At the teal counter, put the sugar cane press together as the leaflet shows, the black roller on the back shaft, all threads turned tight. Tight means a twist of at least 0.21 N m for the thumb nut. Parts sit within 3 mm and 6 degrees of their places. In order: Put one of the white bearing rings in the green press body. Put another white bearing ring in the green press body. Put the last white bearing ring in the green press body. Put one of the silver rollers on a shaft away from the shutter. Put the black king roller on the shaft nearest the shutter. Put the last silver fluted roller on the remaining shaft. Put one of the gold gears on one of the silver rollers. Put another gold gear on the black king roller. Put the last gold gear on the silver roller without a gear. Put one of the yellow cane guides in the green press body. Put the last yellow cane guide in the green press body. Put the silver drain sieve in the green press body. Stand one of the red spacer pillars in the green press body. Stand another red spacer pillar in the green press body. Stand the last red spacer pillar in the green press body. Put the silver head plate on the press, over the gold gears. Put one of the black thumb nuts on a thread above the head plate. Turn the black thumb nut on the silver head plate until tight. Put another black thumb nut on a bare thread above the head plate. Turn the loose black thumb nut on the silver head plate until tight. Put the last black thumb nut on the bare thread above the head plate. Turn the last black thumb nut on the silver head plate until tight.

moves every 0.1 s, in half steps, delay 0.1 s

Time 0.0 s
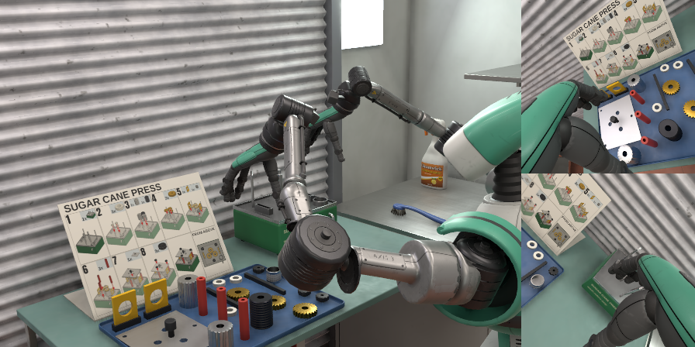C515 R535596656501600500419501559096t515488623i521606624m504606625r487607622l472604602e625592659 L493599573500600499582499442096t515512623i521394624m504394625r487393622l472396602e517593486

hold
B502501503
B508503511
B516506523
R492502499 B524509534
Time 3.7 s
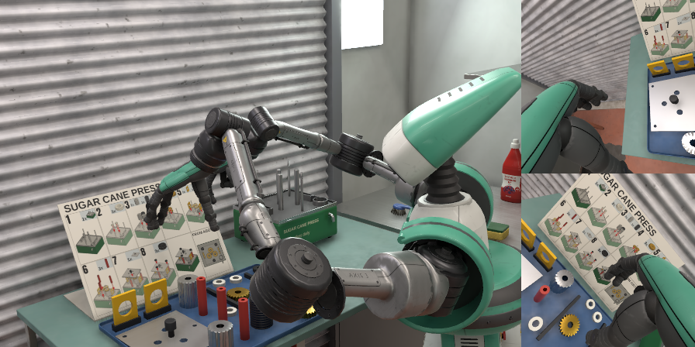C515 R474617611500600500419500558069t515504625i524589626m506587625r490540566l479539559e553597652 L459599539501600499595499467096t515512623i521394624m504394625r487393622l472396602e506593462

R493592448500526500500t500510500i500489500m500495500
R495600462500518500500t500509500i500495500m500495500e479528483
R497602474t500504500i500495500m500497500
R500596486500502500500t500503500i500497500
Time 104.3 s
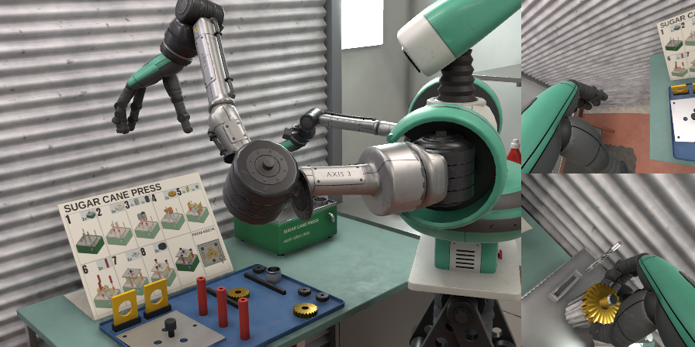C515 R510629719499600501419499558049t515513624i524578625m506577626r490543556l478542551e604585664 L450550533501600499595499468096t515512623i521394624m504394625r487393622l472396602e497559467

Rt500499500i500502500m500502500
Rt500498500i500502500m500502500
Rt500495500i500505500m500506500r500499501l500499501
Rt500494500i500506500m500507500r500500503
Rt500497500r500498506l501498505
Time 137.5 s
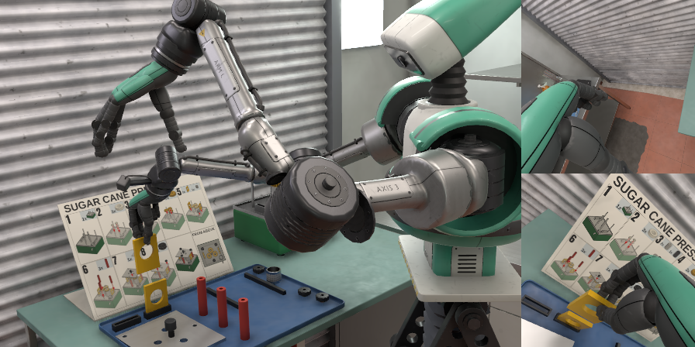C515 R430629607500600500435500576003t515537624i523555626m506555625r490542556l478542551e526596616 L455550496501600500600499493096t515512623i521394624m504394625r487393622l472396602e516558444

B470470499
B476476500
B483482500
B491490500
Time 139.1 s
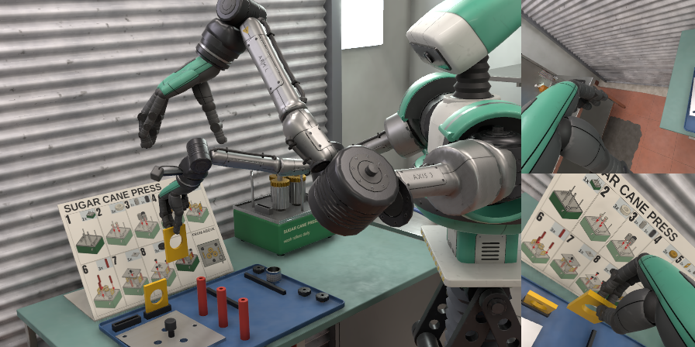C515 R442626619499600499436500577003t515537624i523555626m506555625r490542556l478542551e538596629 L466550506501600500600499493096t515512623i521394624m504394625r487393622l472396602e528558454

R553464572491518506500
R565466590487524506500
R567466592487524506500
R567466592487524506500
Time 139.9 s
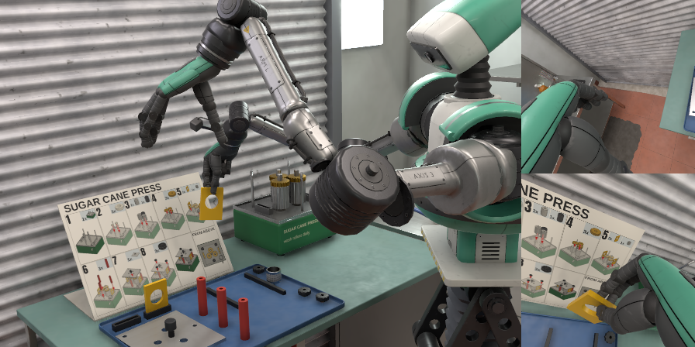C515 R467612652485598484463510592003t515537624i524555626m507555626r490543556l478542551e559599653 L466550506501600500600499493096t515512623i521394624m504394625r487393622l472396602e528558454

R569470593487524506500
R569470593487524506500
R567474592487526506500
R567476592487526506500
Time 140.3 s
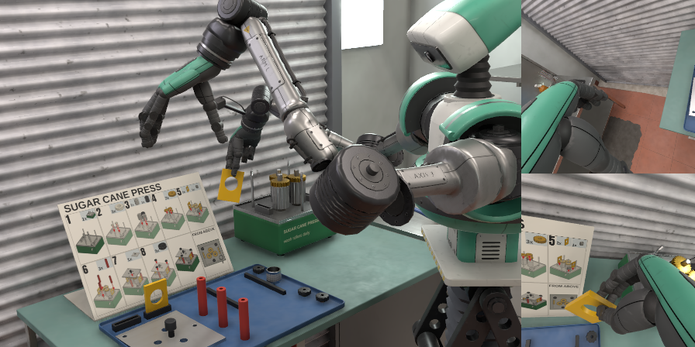C515 R480606671477595478478517596003t515537624i524555626m507555626r490543555l478542551e571598661 L466550506501600500600499493096t515512623i521394624m504394625r487393622l472396602e528558454

R569478591487526504500
R569478591488530500500
R569480591489534496500e533476525
R567482592491536494500m499493496e540458533
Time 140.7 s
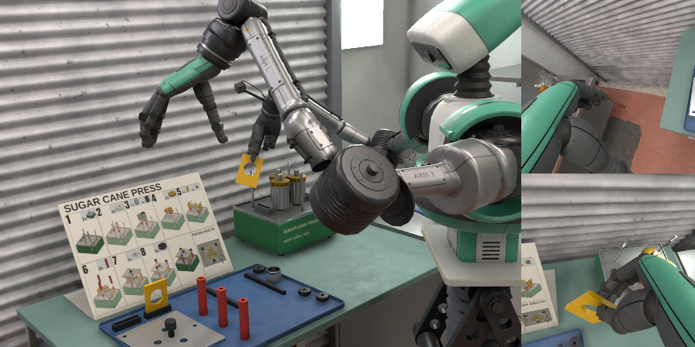C515 R493602690470592475498526597003t515537624i524555626m507555626r490543555l478542551e580596666 L466550506501600500600499493096t515512623i521394624m504394625r487393622l472396602e528558454

R567486592492536491500e550436542
R567486592492536491500e554426539
R569488591490538492500e553422533
R569490591490538492500e543426525
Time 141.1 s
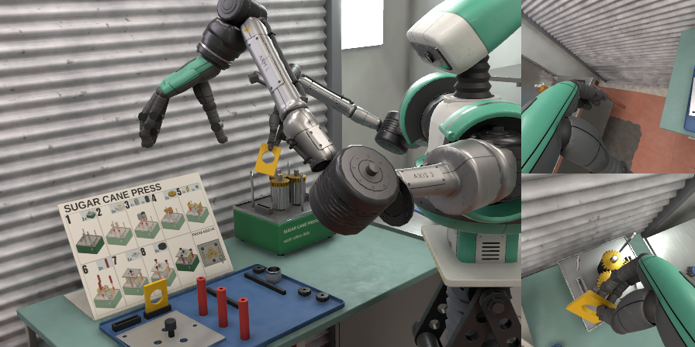C515 R507599708469592477524531592003t515537624i524555626m506555625r490543555l478542551e590583673 L466550506501600500600499493096t515512623i521394624m504394625r487393622l472396602e528558454

R567490592493536493500e525444516
R567490592493536493500e510462508
R567494590491536494500e499466506
R564500586490538492500
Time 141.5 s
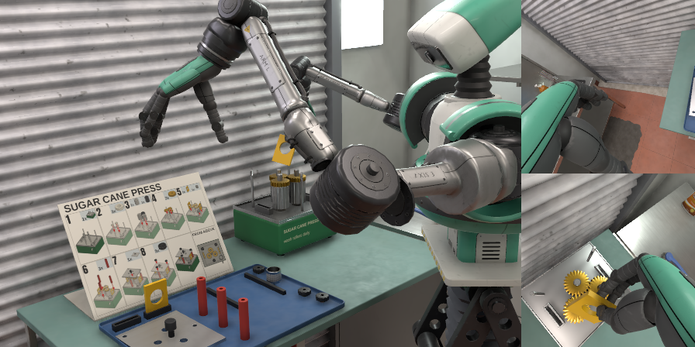C515 R520597727467592479548535580003t515537624i524555626m506555625r490543555l478542551e593573676 L466550506501600500600499493096t515512623i521394624m504394625r487393622l472396602e528559454

R559506583492536491500
R551524572493532493500
R541550558495526495500
R527580540497516496500
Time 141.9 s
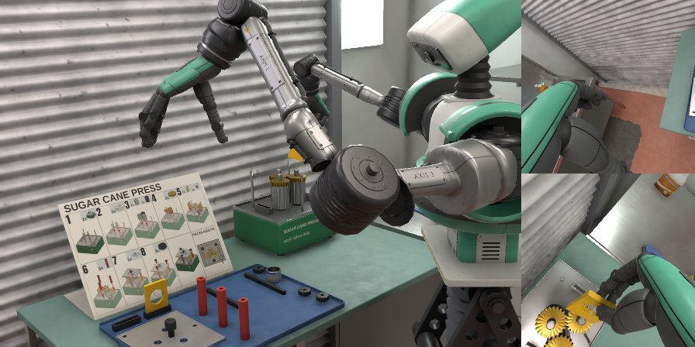C515 R532602742467592480566538565003t515537624i524555626m506555625r490543555l478542551e588571676 L466550506501600500600499493096t515512623i521394624m504394625r487393622l472396602e528558454

R516600523
R508602509
R502588502
R500552500
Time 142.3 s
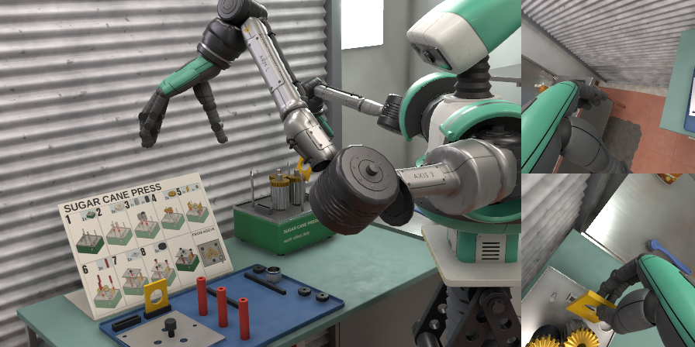C515 R534621745467592481568537563003t515537624i524555626m506555625r490543555l478542551e590576675 L466550506501600500600499493096t515512623i521394624m504394625r487393622l472396602e528558454

R498520498
hold
hold
R502498500
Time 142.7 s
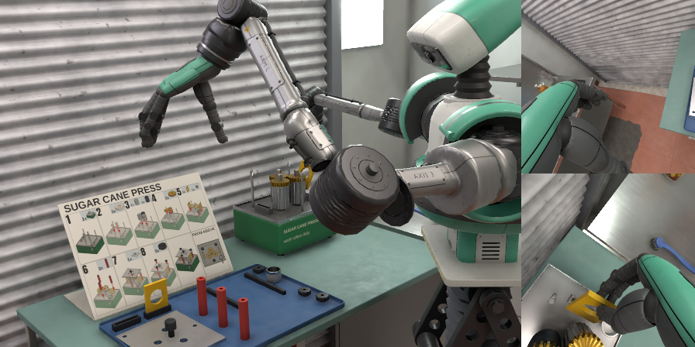C515 R534624745467593481568537563003t515537624i524555626m506555625r490543555l478542551e590577675 L466550506501600500600499493096t515512623i521394624m504394625r487393622l472396602e528558454

hold
hold
R502506502502502498500t503514495i498491496
R504512501504504497500
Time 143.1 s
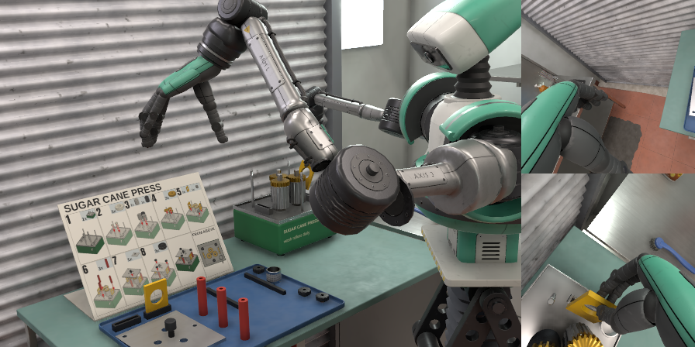C515 R534624745467593481568537563003t515537624i524555625m506555625r490543555l478542551e590577675 L466550506501600500600499493096t515512623i521394624m504394625r487393622l472396602e528558454

R506516501503504495500
R508514501504504497500
R506510501
R505506503502502500500
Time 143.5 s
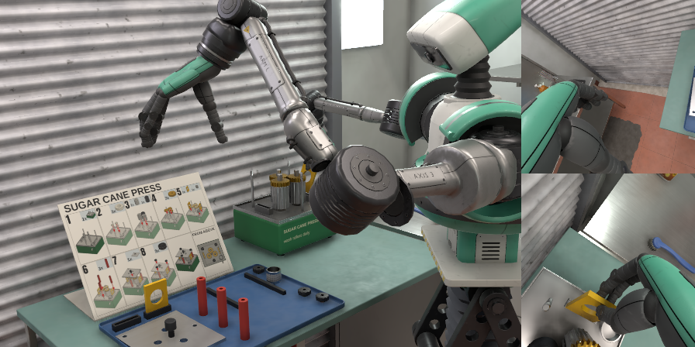C515 R535627746469594485571534562003t515537624i524554625m506555625r490543555l478542551e591578675 L466550506501600500600499493096t515512623i521394624m504394625r487393622l472396602e528558454

R505504503
R505506503
R504504501
R502504502
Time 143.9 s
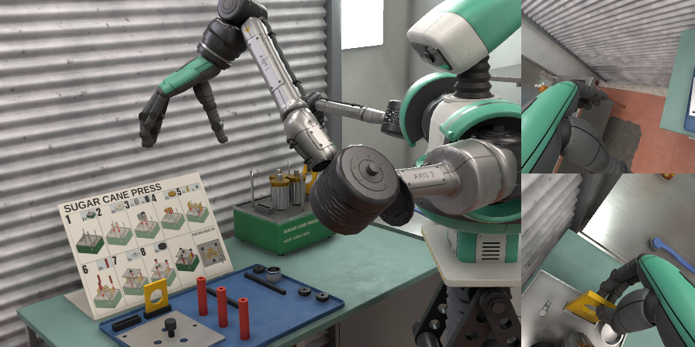C515 R536629747469594485571533562003t515537624i524554625m506555625r490543555l478542551e591579675 L466550506501600500600499493096t515512623i521394624m504394625r487393622l472396602e528558454

R502500500503500495500
R499498496507500493500
R494496489512500486500
R491496481515502481500
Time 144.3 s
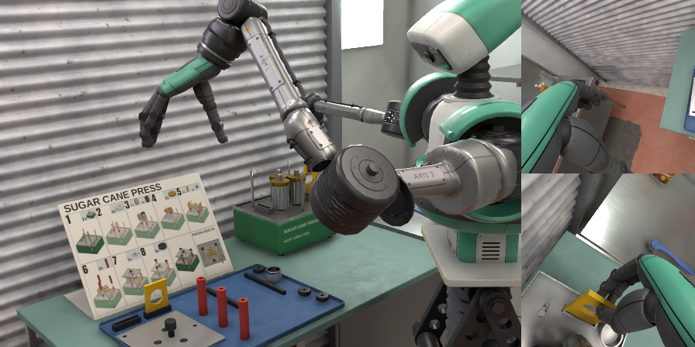C515 R536629746474596489573527563003t516537624i524555625m506555625r490543555l478542551e591579675 L466550506501600500600499493096t515512623i521394624m504394625r487393622l472396602e528558454

R486496478519502478500
R484498480518502476500
R481502485516502477500
R478504488512502478500
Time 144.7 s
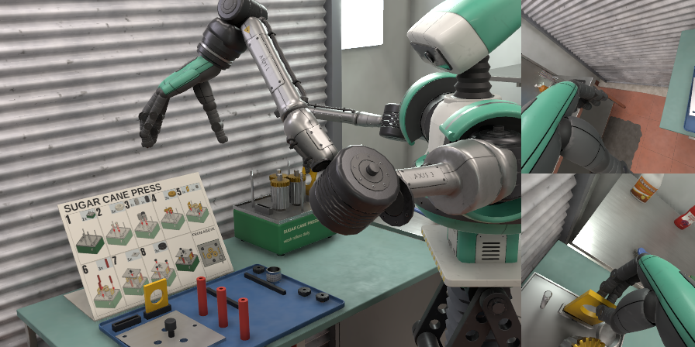C515 R534628743489599502577507564003t516537624i524555625m506555625r490543555l478542551e587581673 L466550506501600500600499493096t515512623i521394624m504394625r487393622l472396602e528558454

R477506494506502479500
R477506498500500480500
R484504501500500486500
hold
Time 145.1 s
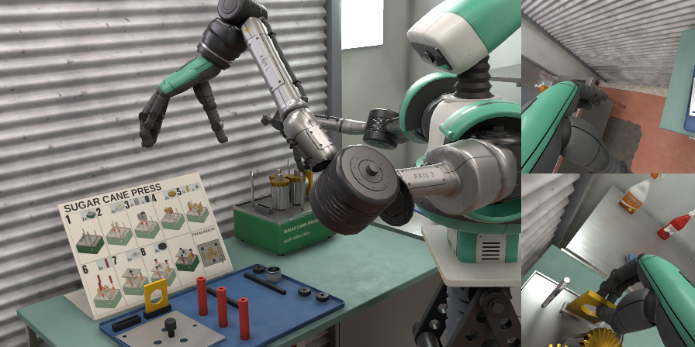C515 R530630742502600504577496564003t515537624i524555625m506555625r490543555l478542551e576583670 L466550506501600500600499493096t515512623i521394624m504394625r487393622l472396602e528558454

hold
hold
R502498500
hold
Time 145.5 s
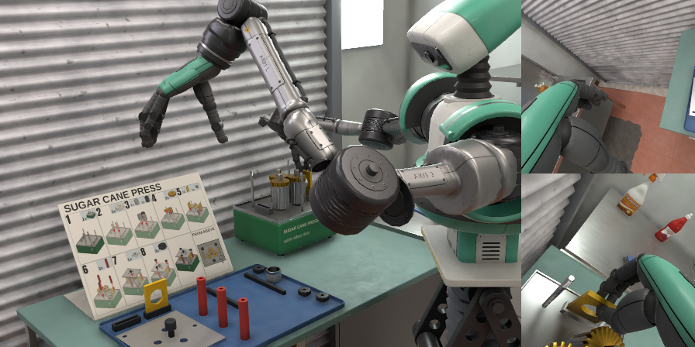C515 R530630742503600504577495564003t515537624i524555625m506555625r490543555l478542551e575583670 L466550506501600500600499493096t515512623i521394624m504394625r487393622l472396602e528558454

R500502500
R500510500
R500514500
R500516500
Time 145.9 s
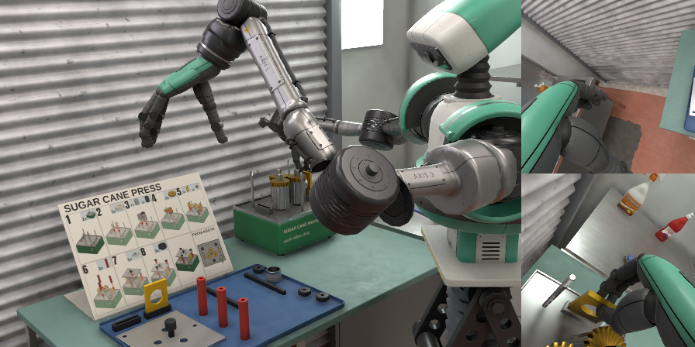C515 R530631742503600504577495564003t515537624i524555625m506555625r490543555l478542551e575584670 L466550506501600500600499493096t515512623i521394624m504394625r487393622l472396602e528558454

R500512500
hold
hold
Rt501511497i498494498m500495499
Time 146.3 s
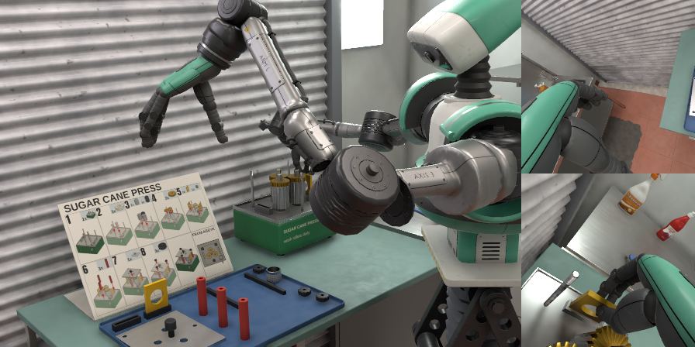C515 R530633742503600504577495563003t515537624i524555625m506555625r490543555l478542551e575584669 L466550506501600500600499493096t515512623i521394624m504394625r487393622l472396602e528558454

Rt500504499i499498499m500498499
R500500500t500499500i500501500m500501500
Rt500499500
Rt500498500i500502500m500502500
Rt500498500i500502500m500503500
Rt500496500i500504500m500504500
Rt500498500i500504500m500504500r500499502l500499501
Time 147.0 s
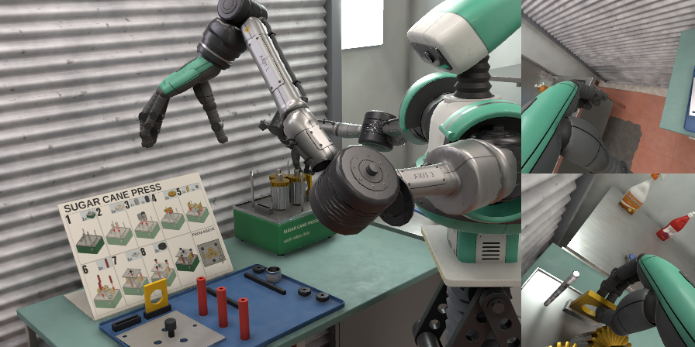C515 R530633742503600504577495563009t515534624i524558625m507558625r490543555l478542551e575584669 L466550506501600500600499493096t515512623i521394624m504394625r487393622l472396602e528558454

Rr500499504l500498504
Ri500502500r500499503l500499503
hold
R500498500r500500502l501500502
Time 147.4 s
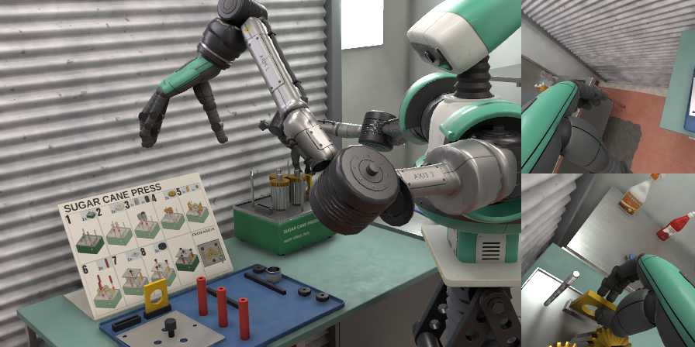C515 R530633742503600504577495563014t515532624i524561625m507561625r490542559l478541554e575584669 L466550506501600500600499493096t515512623i521394624m504394625r487393622l472396602e528558454

R500494500
R500480500
R500462500r500500502l500500501
R500438500r500499503l500500502
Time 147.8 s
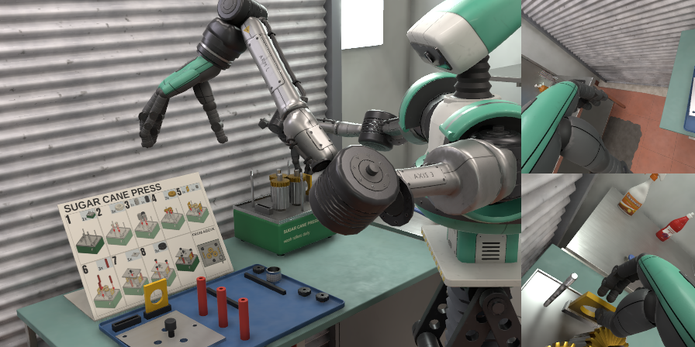C515 R530630742503600504577495564014t515532624i524562625m507561625r490542561l479540555e575584669 L466550506501600500600499493096t515512623i521394624m504394625r487393622l472396602e528558454

R502424498r500498503
R509422484r500499503l500500502
R515434473
R519460468r500500502
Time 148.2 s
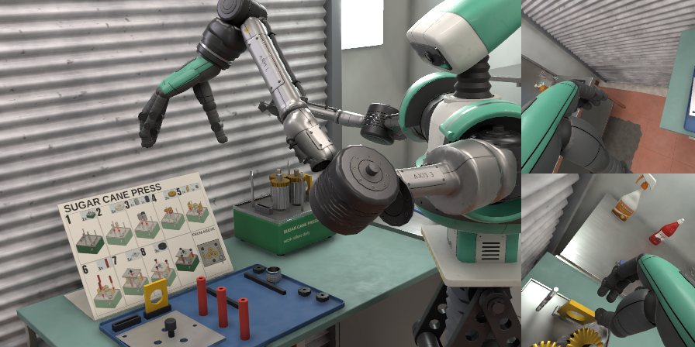C515 R531615740503600505577495564015t515532624i524562625m507561625r490540565l478540558e579579672 L466550506501600500600499493096t515512623i521394624m504394625r487393622l472396602e528558454

R517484471l500499501e541484513
R511498480e530490507
hold
Rl501500501
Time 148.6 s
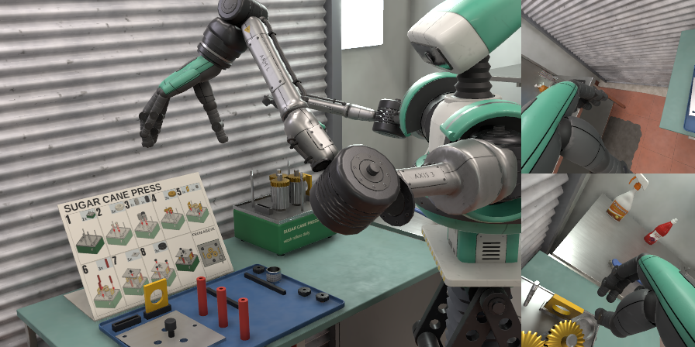C515 R533612735503600505577495564015t515532624i524562625m507561625r490540566l478539559e585577674 L467550506501600500600499493096t515512623i521394624m504394625r487393622l472396602e528558454

Rl501500501
hold
hold
hold
R502498502
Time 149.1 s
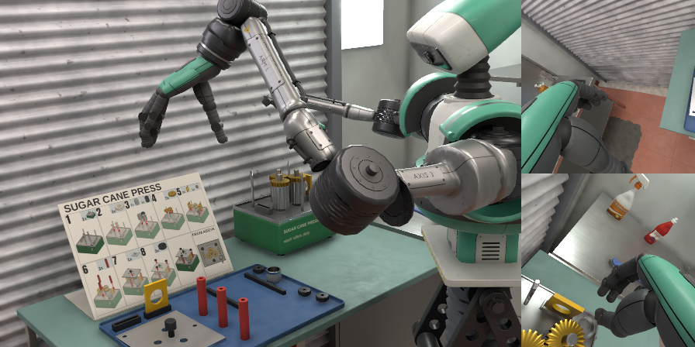C515 R533613735503600504577495564015t515532624i524562625m507561625r490540566l479539560e585577674 L466550506501600500600499493096t515512623i521394624m504394625r487393622l472396602e528558454

hold
hold
hold
B500500505
B500500518
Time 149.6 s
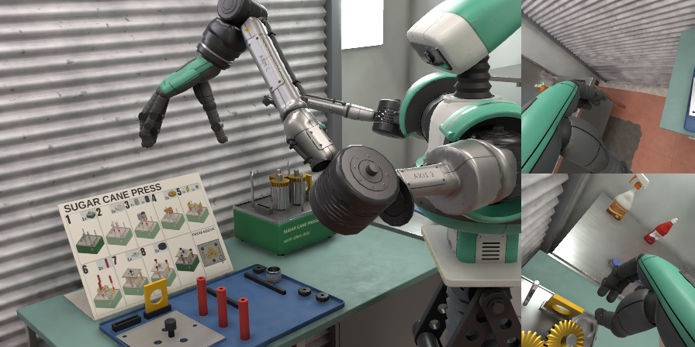C515 R533612735503600504577495564015t515532624i524562625m507561625r490540566l479539560e585577674 L466550506501600500600499493096t515512623i521394624m504394625r487393622l472396602e528558454

B500499536
B500499552
B500499561
R500500498 B500500564
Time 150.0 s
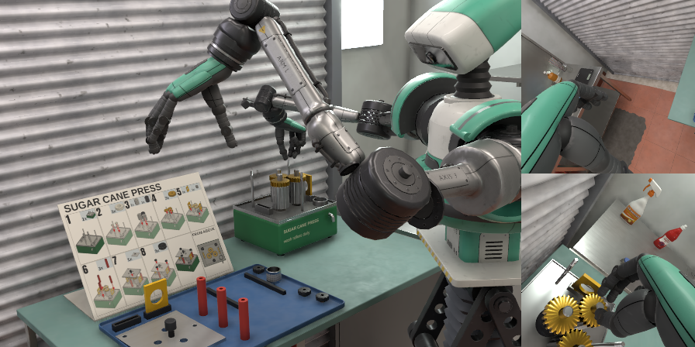C515 R509613726502600505568495573015t515532624i524562625m507561625r490540566l479539560e568577672 L473550489501600500600499506096t515512623i521394624m504394625r487393622l472396602e541558446

B500500559
B500500547
B500499529
hold
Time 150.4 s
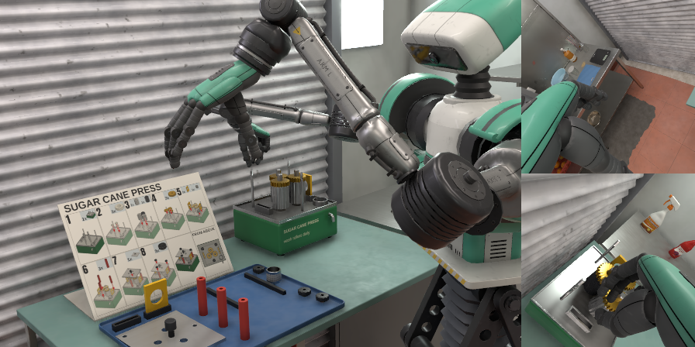C515 R486612712502600505558495582015t515532624i524562625m507561625r490540566l479539560e552577667 L482550473501600500598499519096t515512623i521394624m504394625r487393622l472396602e555558440

hold
hold
hold
hold
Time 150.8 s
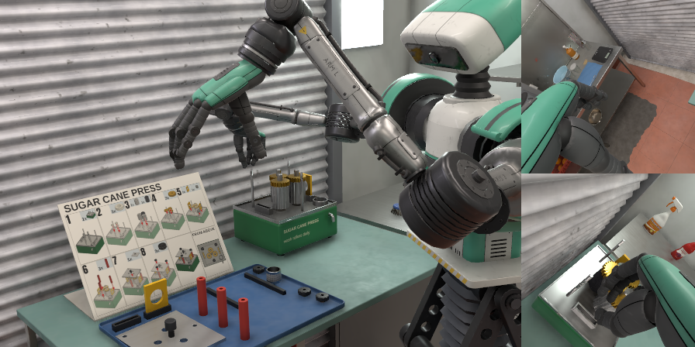C515 R485613713502600505557495582015t515532624i524562625m507561625r490540566l479539560e552577667 L482550473501600500598499520096t515512623i521394624m504394625r487393622l472396602e555558440

R496488487500496500500
R487482474500492500500t500499500i500501500m500501500
R472496448500482500500
R460518424498472500500
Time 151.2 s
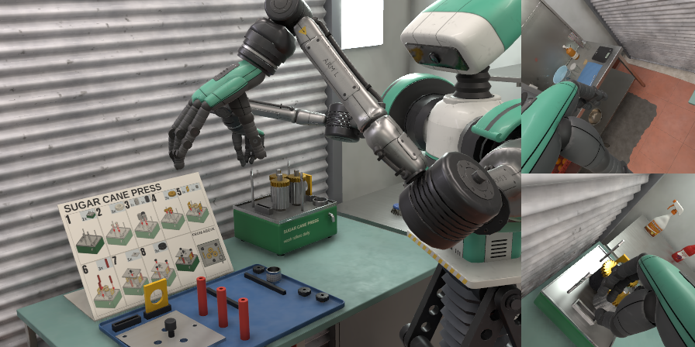C515 R483611707501600505552495585016t515531624i524562625m507562625r490540566l479539560e552578667 L482550473501600500598499520096t515512623i521394624m504394625r487393622l472396602e555558440

R451532407498466500500
R450534403498466500500t500499500m500501500
R450534401498466500500
R450536401498464500500i500501500
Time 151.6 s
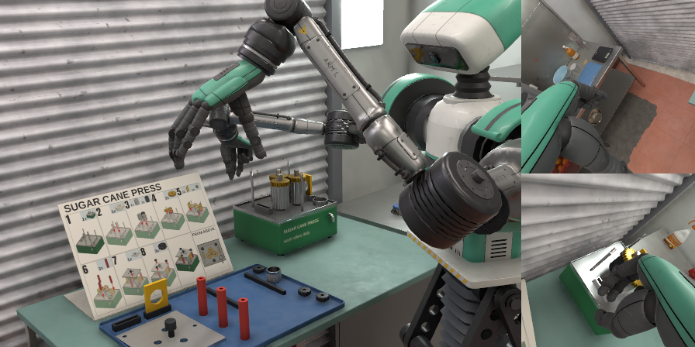C515 R473618688500600504531496595017t515531624i524562625m507563625r490540566l479539560e550583664 L482550473501600500598499520096t515512623i521394624m504394625r487393622l472396602e555558440

R448534402498464500500
R448534404498464500500t500499500m500501500
R448534404498466500500
R448534402498466500500i500501500
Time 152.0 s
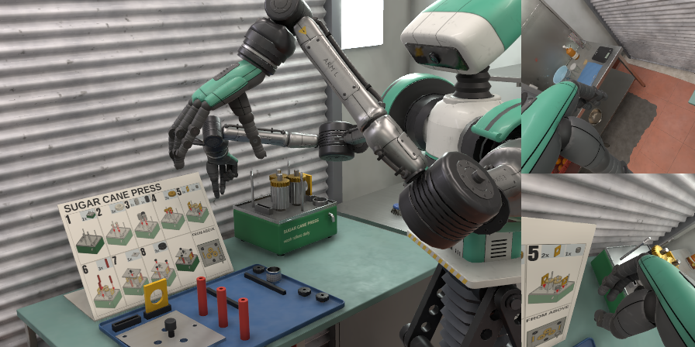C515 R463625668500600503506497600019t515530624i524563625m507564626r490540566l479539560e544590658 L482550473501600500598499520096t515512623i521394624m504394625r487393622l472396602e555558440

R448534402498466500500e469522465
R450534403498466500500t500499500m500501500e469518463
R450536403498464500500
R450534403498464500500i500501500
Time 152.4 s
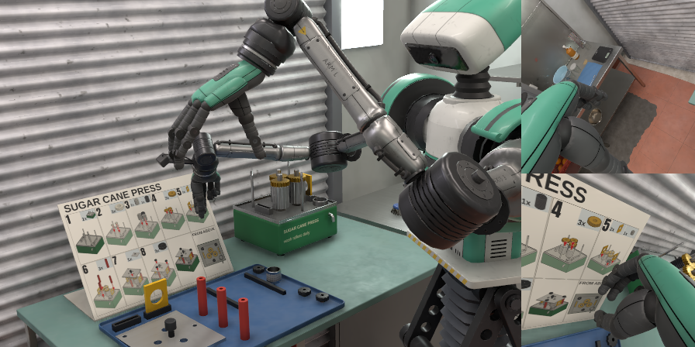C515 R452632648500600502482498598021t515529624i524564625m507565626r490540566l479539560e538594650 L482550473501600500598499520096t515512623i521394624m504394625r487393622l472396602e555558440

R448534404498464500500
R448534404498466500500t500499500m500501500
R448534402498466500500
R448534402498466500500i499501500
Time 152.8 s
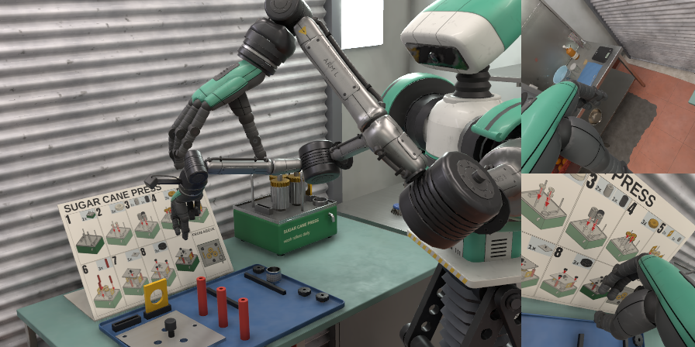C515 R442639629500600501459499591022t515528624i524565625m507566626r490540566l479539560e531598639 L482550473501600500598499520096t515512623i521394624m504394625r487393622l472396602e555558440

R450536401498464500500
R451536405500466500500i500501500
R459540420500470500500
R469542439498478502500
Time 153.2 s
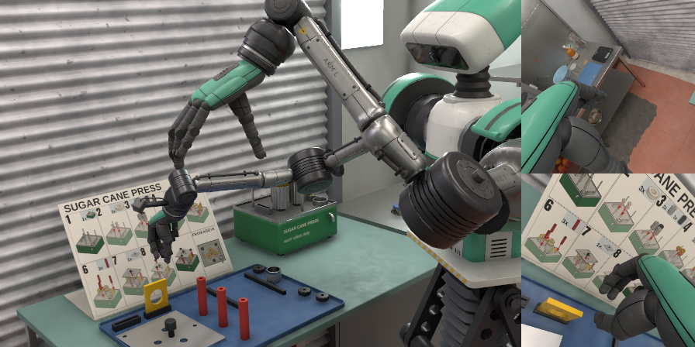C515 R432647609501600501438500579023t515528624i524566625m507566626r490540566l479539560e525599626 L482550473501600500598499520096t515512623i521394624m504394625r487393622l472396602e555558440

R484530466498488502500
hold
hold
hold
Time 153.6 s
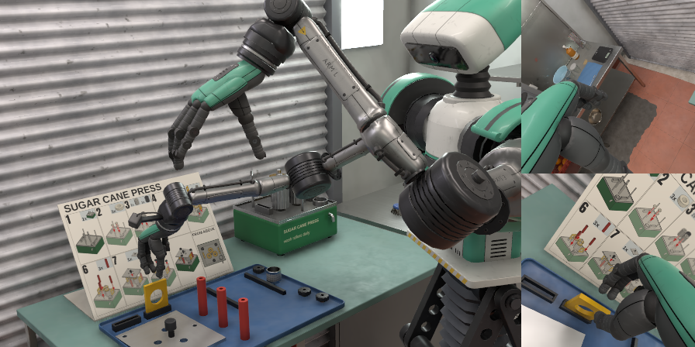C515 R430650605500600500434500575023t515528624i524566625m507566626r490540566l479539560e524600623 L482550473501600500598499520096t515512623i521394624m504394625r487393622l472396602e555558440

R500500502
R498502502
R497518505
R495536507t500503500i500498500m500497500
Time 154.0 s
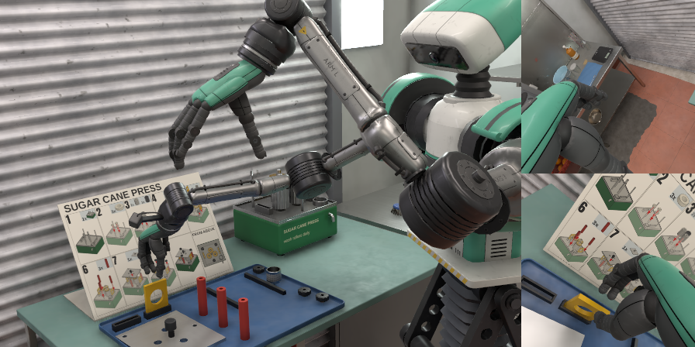C515 R429652606500600500434500575023t515528624i524566625m507566626r490540566l479539560e524600623 L482550473501600500598499520096t515512623i521394624m504394625r487393622l472396602e555558440

R497544505t500505500i500495500m500494500e499504492
R498538502t500505500
R500522502t500505500i500495500m500494500
Rt500505500i500495500m500494500
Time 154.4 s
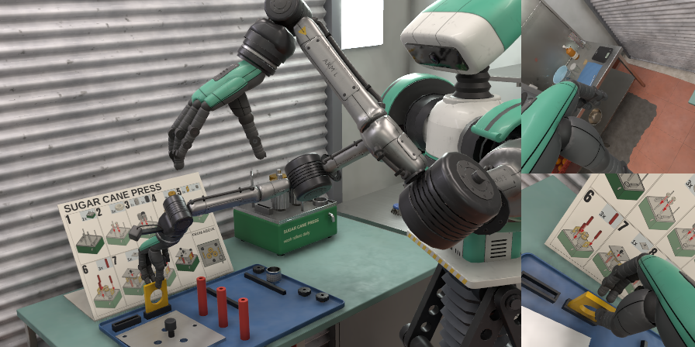C515 R429659606500600500434500575013t515533624i524561625m507560626r490540566l479539560e524601621 L482550473501600500598499520096t515512623i521394624m504394625r487393622l472396602e555559440

R500500500i500495500m500494500
Rt500505500i500495500m500494500
Rt500500499i500495500m500499499
Ri500495500
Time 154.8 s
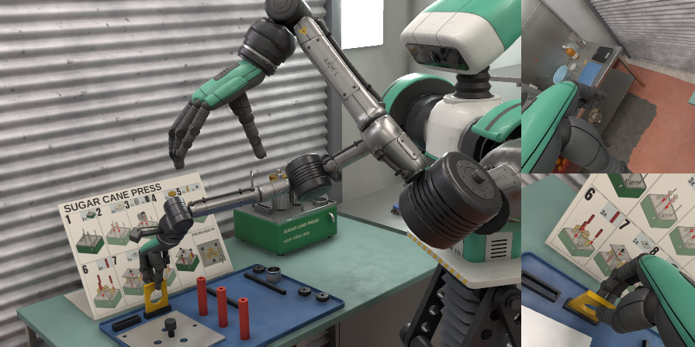C515 R429659606500600500434500575006t515535625i524556626m507555626r490540566l479539560e524601621 L482550473501600500598499519096t515512623i521394624m504394625r487393622l472396602e555558440

Rt500504499i499499500m499497499
Rt501511497i499498498m499494498r500500499l500500499
Rt502516496i498496498m499492498r500500497l500500497
Rt502518494i498493497m499491496
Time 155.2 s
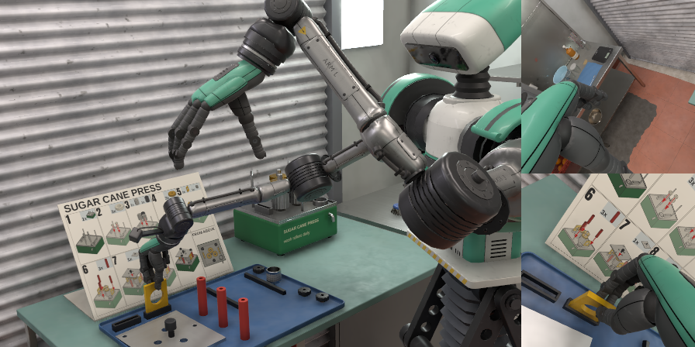C515 R429659606500600500434500575004t515536624i524555625m506554626r490540565l479539559e524601621 L482550473501600500598499520096t515512623i521394624m504394625r487393622l472396602e555558440

Rr500500497
Rt502516495r500500497l501501498
Rr500500497l501501498
R500500498
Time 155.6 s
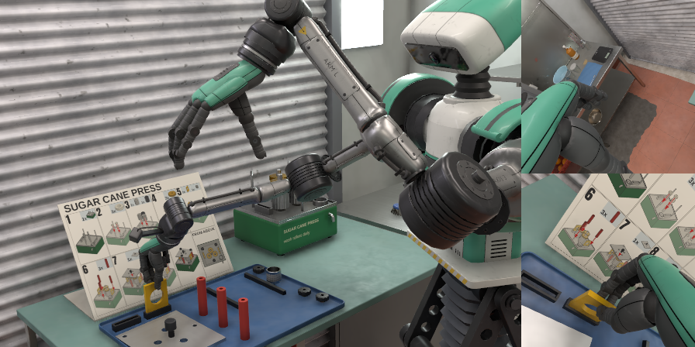C515 R429659606500600500434500575003t515537625i523555625m506554626r490540561l479540555e524601621 L482550473501600500598499520096t515512623i521394624m504394625r487393622l472396602e555558440

Rm500490495r500500497l500500498
hold
hold
R500478500t501516494r500501498l500501498
R500458500
